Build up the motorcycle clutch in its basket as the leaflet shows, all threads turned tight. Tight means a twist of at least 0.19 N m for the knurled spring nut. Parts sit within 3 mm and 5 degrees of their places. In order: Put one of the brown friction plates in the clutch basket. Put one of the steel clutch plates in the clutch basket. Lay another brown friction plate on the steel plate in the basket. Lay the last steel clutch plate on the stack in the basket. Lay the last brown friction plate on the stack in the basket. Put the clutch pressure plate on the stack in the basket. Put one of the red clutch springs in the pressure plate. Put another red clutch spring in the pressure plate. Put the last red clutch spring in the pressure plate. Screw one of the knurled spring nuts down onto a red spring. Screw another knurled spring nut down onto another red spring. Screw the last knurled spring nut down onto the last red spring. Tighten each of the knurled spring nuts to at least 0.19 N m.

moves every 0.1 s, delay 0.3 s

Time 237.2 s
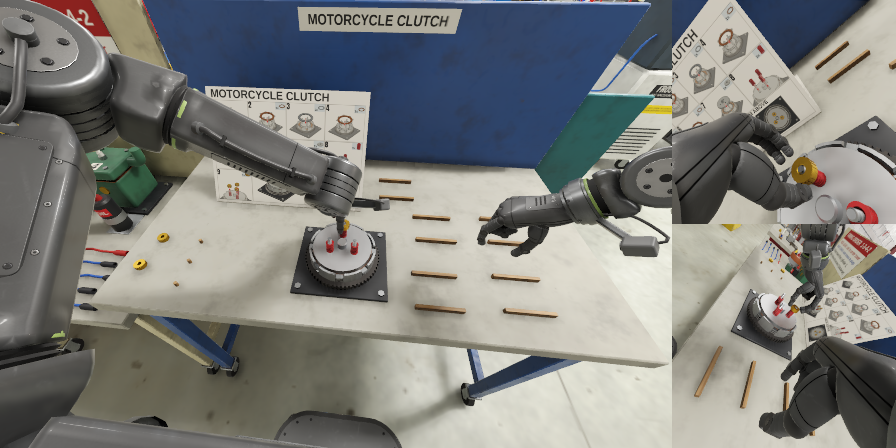C548 R574590316500600501410500543026t513512605i512566605m505537562r492534555l482533550e631547243 L501602341500600500506500400029t514482605i520440605m506440606r492466555l482467550e436521308

L531500513i501508500e527506505
L513500520e510508504
L486499520i500501500m500503499e487504501
L465499512e470500497
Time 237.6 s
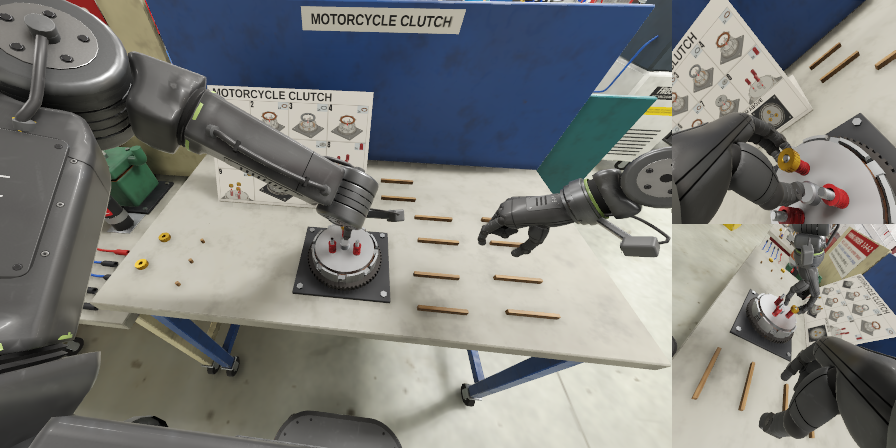C549 R575590316500600500410500543026t513512605i512566605m505537562r492534555l482533550e631547242 L511602338500600500507500400031t512481605i520438605m505435607r492466555l482467550e448522309

L460499497e466496494
L466499484e472495493
L487500477t493492499e492496497
L512500477t498497499e514497501
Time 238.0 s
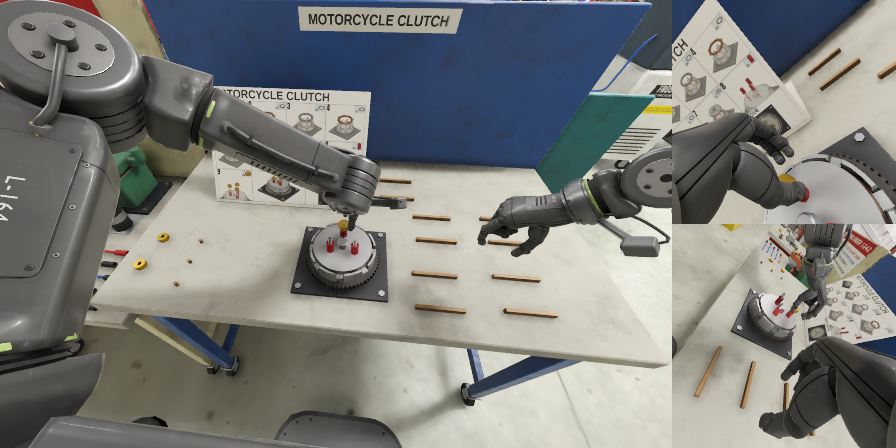C549 R574590316500600501410499543026t513512605i512566605m505537562r492534555l482533550e631547243 L506602344500600500506500400034t521487605i520441605m505440605r492466555l482467550e439522309

L533500487t500499500e532501505
L539500500e536505506
L531500513i501508499e526507506
L513500520
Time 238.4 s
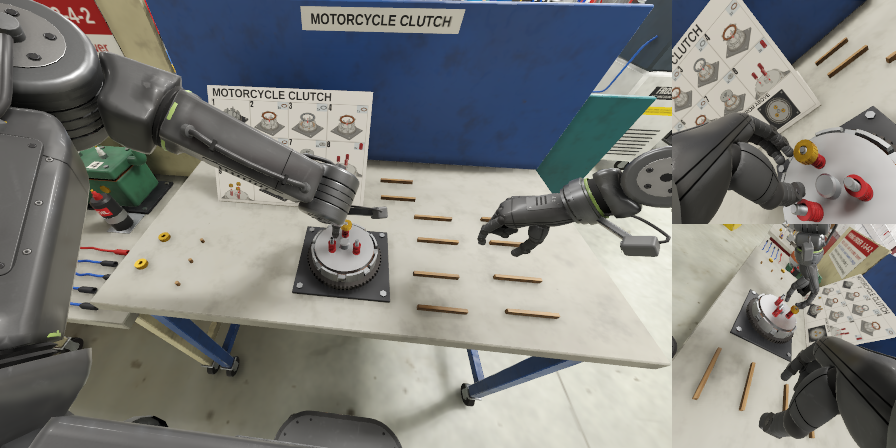C549 R575590316500600501410500543026t513512605i512566605m505537562r492534555l482533550e632547243 L504602337500600501507501400029t512480604i519437606m505441605r492466555l482467550e442520308

L487499520i500501500
L466499512
L460499497
L466500484t494498499e473494493
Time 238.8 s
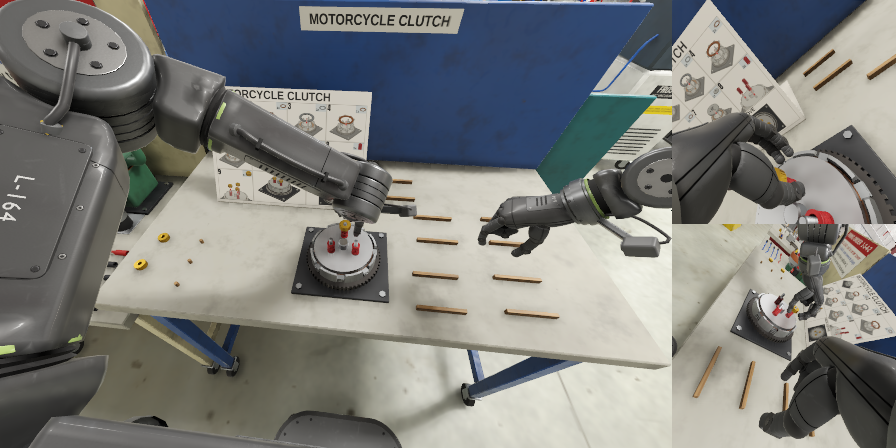C549 R574590316500600501410499543026t513512605i512566605m505537562r492534555l482533550e630547243 L512603342499600500506500400027t513481605i520441605m505440605r492466555l482467550e446523310

L487500477t492492499e493494496
L512500476e515496500
L532499487t499499500e531502505
L539500501e536505506
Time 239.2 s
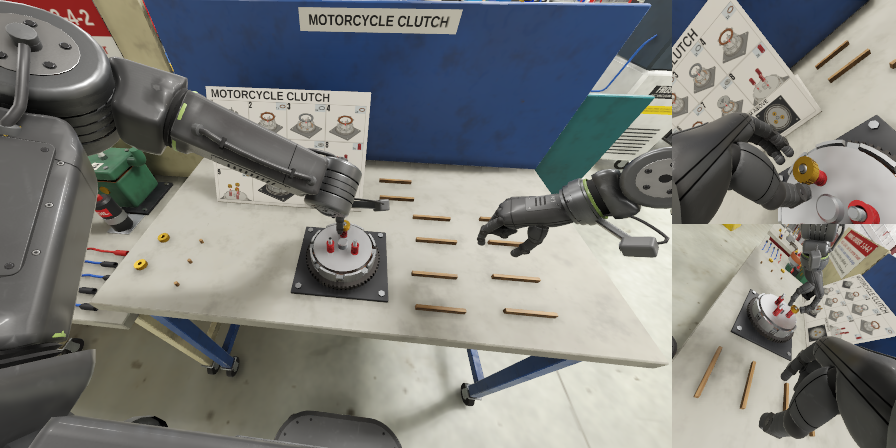C549 R574590316500600501410500543026t513512605i512566605m505537562r492534555l482533550e631547243 L501603341500600500506500400029t513482605i520440605m505441605r492466555l482467550e437521308

L531500513t500501500i501508499e528506505
L514500520i500506499
L487499520i500501500
L466499512
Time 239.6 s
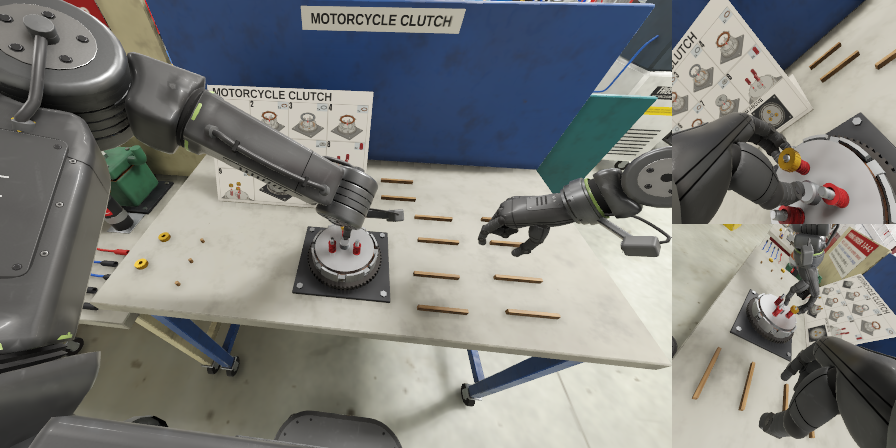C549 R575590316500600500410500543026t513512605i512566605m505537562r492534555l482533550e632547242 L511602338500600500507500400031t512480605i520438605m505435606r492466555l482467550e448522309

L460499497
L466500484
L488500477t493492499e493494496
L512500476e515496501
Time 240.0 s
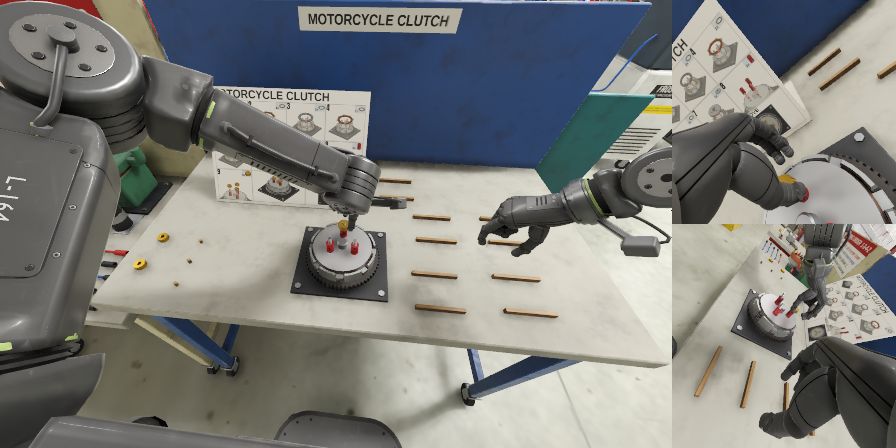C549 R574590316500600501410499543026t513512605i512566605m505537562r492534555l482533550e631547243 L506602344500600500506500400034t521487605i520441605m505440605r492466555l482467550e439522309

L532499487t500499500e532498504
L537500500
L519500507i501508499
L496500508i500506499
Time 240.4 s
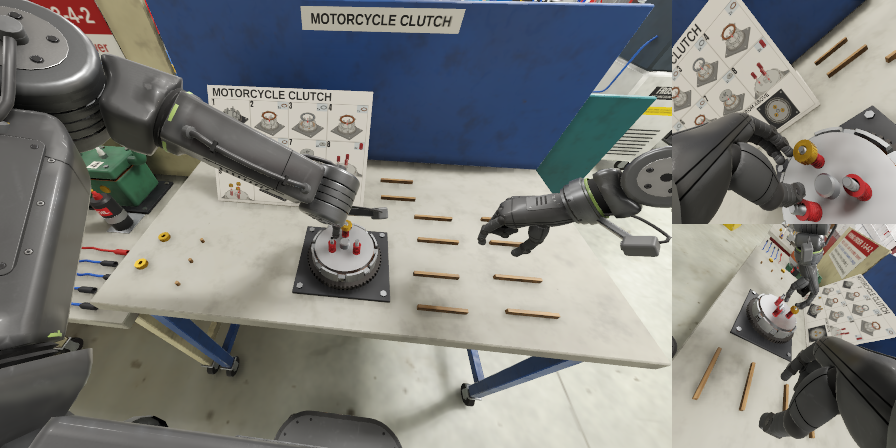C549 R575590316500600501410500543026t513512605i512566605m505537562r492534555l482533550e632547243 L504602337500600501507501400030t512481604i519437606m505441605r492466555l482467550e442521309

R499499498500500500500 L485499506i500501500m500506499
L487499503m500504499
Lm500501500
Lm500499500
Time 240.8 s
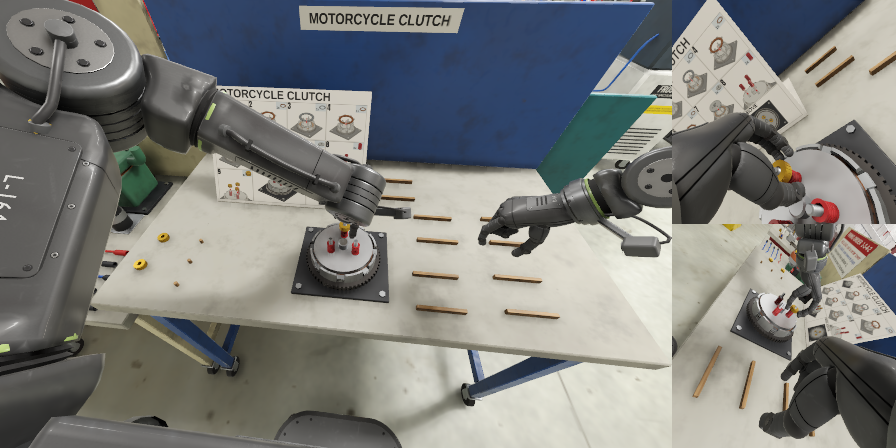C549 R574590316500600501410499543026t513512605i512566605m505537562r492534555l482533550e630547243 L509602340499600500506500400028t513481605i520441605m505439605r492466555l482467550e442522309

hold
hold
hold
L511500506
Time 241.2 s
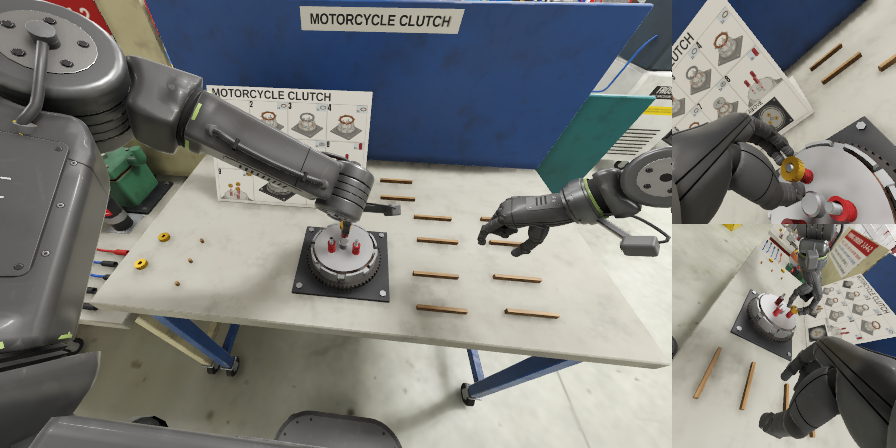C549 R575590316500600500410500543026t513512605i512566605m505537562r492534555l482533550e631547243 L507603340500600500506500400028t513481605i520440605m505441605r492466555l482467550e442522309

L518500512
L503500513
L478500507e482498497
L464499495
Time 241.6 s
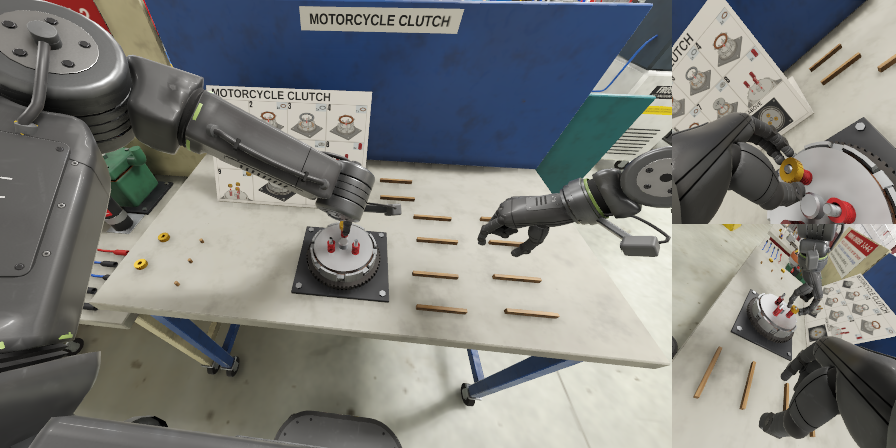C548 R575590316500600500410500543026t513512605i512566605m505537562r492534555l482533550e631547243 L510603342500600500506500400028t513481605i520440605m505440605r492466555l482467550e445523310

L465500483t494497499
L485500477t490492499
L511500477
L533499487t500499500
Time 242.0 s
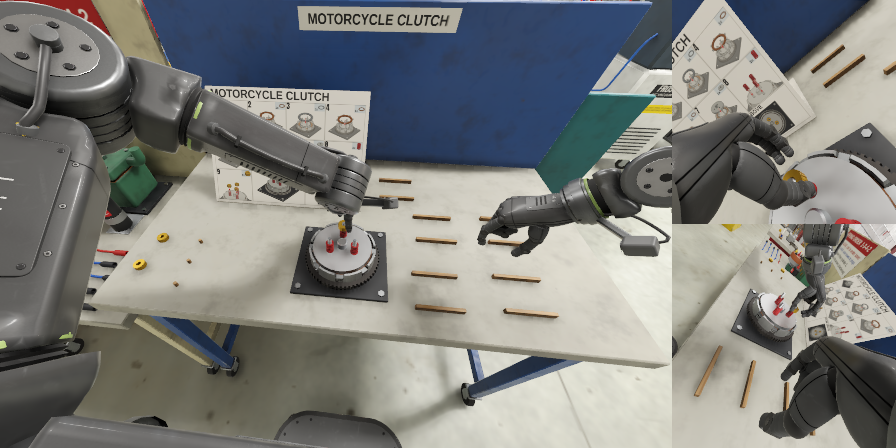C548 R574590316499600500410499543026t513512605i512566605m505537562r492534555l482533550e630547243 L503602343500600500506500400033t518486605i520440605m505440605r492466555l482467550e436522309

L540500501e537503506
L531500513i501508499
L513500520m501506499
L486499519i500501500
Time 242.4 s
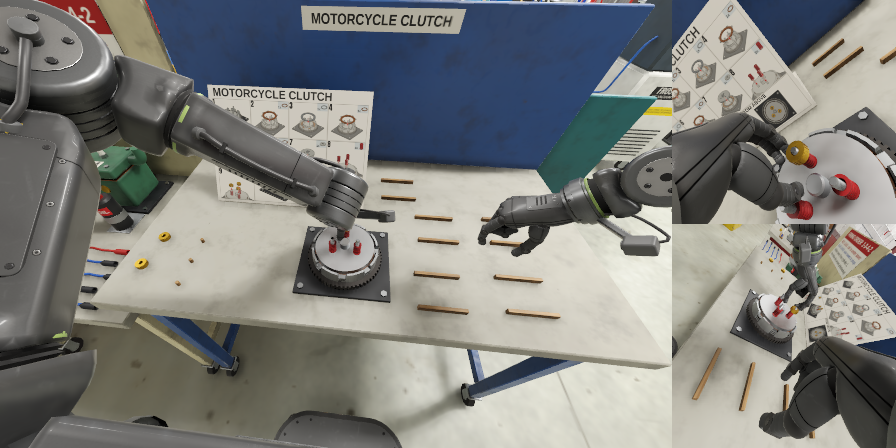C549 R575590316500600500410500543026t513512605i512566605m505537562r492534555l482533550e632547243 L508603337500600501507501400032t512480604i519433606m505438606r492466555l482467550e445522309

L466499512
L460499497e467496494
L466500484t494498500e473494493
L487500477t493492499e493494496
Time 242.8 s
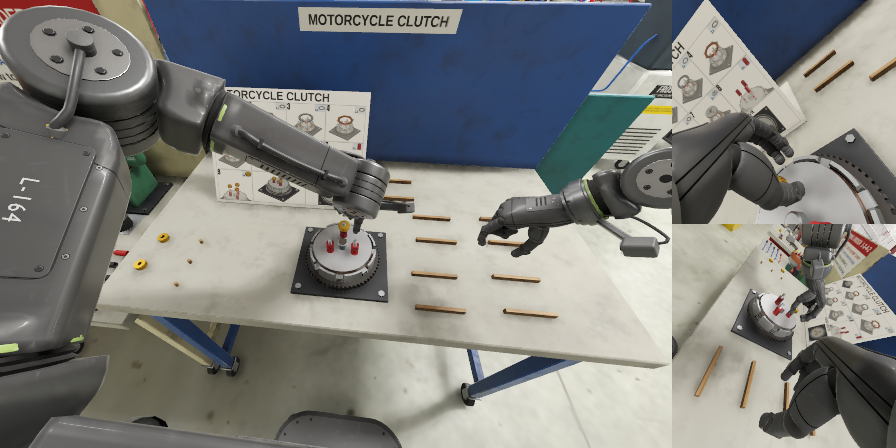C549 R574590316500600500410499543026t513512605i512566605m505537562r492534555l482533550e630547243 L510603344499600500506500400028t513481604i520441605m505441605r492466555l482467550e442524310

L511500477t497497500e514497501
L532500487t499499500e532501505
L538500500e535505506
L520500507i501508499e516506504
